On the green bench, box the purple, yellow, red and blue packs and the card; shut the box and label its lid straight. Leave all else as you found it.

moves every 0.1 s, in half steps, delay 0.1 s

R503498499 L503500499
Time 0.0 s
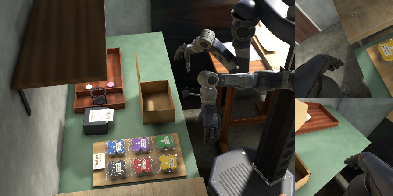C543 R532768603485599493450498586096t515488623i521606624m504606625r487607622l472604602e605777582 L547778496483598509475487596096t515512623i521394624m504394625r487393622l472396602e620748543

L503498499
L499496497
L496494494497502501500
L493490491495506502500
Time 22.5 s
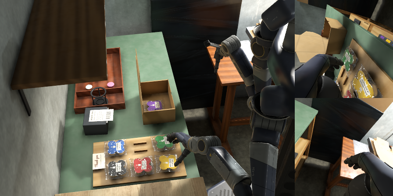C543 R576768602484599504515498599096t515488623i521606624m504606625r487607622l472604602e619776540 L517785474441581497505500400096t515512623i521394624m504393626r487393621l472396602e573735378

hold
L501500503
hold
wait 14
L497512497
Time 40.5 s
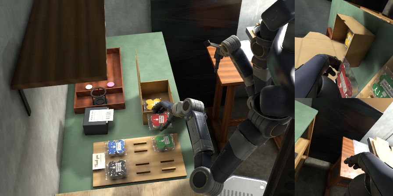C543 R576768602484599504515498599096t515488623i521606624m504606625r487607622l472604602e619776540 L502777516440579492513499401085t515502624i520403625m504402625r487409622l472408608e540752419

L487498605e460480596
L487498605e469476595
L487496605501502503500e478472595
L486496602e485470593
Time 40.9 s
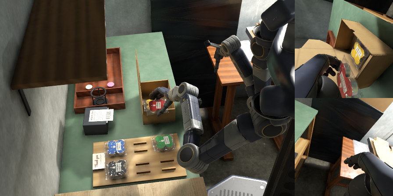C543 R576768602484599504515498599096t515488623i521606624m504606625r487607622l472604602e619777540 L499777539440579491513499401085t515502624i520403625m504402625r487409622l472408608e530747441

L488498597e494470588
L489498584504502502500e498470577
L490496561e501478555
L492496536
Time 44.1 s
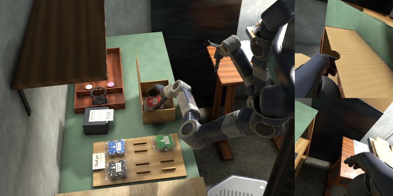C543 R576768602484599504515499599096t515488623i521606624m504606625r487607622l472604602e619777540 L495798565439579493512500401085t515502624i520404625m505401625r487409622l472407608e535747466

L501490498t500509499i500495500m499493500r500487500
L503480497t500509498i500494498m499494499r500490500l500493496
L505470498t500505499i500496499m500497500
L505448498
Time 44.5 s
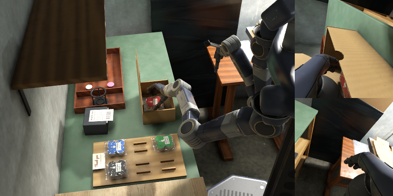C543 R576768602484599504515499599096t515488623i521606624m504606625r487607622l472604602e619776540 L495796565439579493512500401096t515511623i521396625m504395625r487395622l472398604e534745465

L508430497i500498499
L512426492t500499500
L513432479
L511452453e483494463
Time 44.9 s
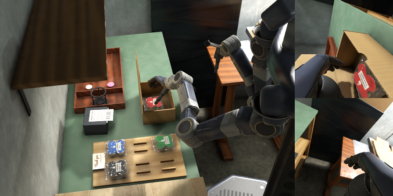C543 R576768602484599504515499599096t515488623i521606624m504606625r487607622l472604602e619776540 L497782565439579493511500401096t515512623i521394624m504394625r487393622l473398604e531742464

L510472428
L512490410499500502500
L512500399
L511502396e515528407
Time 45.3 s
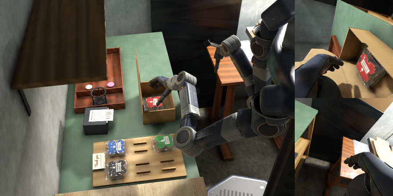C543 R576768602484599504515499599096t515488623i521606624m504606625r487607622l472604602e619777540 L499775551438578493511501401096t515512623i521394624m504394625r487393622l473398604e529744451

L513504395497498501500e522522405
L513504395e531522405
L513504395e541520402
L511506394e547516403
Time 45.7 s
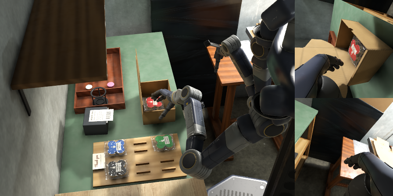C543 R576768602484599504515499599096t515488623i521606624m504606625r487607622l472604602e619776540 L502776529437578493512500401096t515512623i521394624m504394625r487393622l473398603e534750430

L511504396499498502500e553506403
L501506403
L489508413
L462512430
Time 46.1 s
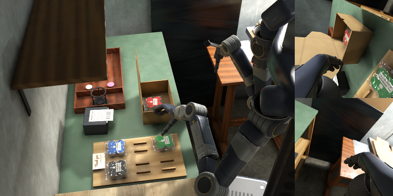C543 R576768602484599504515499599096t515488623i521606624m504606625r487607622l472604602e619776540 L503777506436577493512501401096t515512623i521394624m504394625r487393622l473398603e546752409

L436514450
L416518467499500502500
L405518478
L404516491
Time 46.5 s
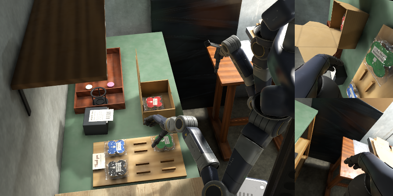C543 R576768602484599504515499599096t515488623i521606624m504606625r487607622l472604602e619776540 L488781494436576492512500401096t515512623i521394624m504394625r487393622l473397603e546744399

L403512503
L408510514499498502500
L415510517e450468538
L436506514501500503500
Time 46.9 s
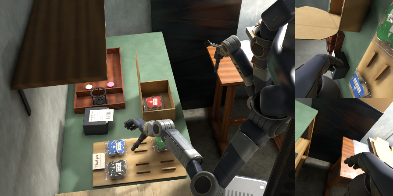C543 R576768602484599504515498599096t515488623i521606624m504606625r487607622l472604602e619776540 L469783494436576491513499401096t515512623i521394624m504394625r487393622l472397603e538739404

L459502509
L482502506
hold
hold
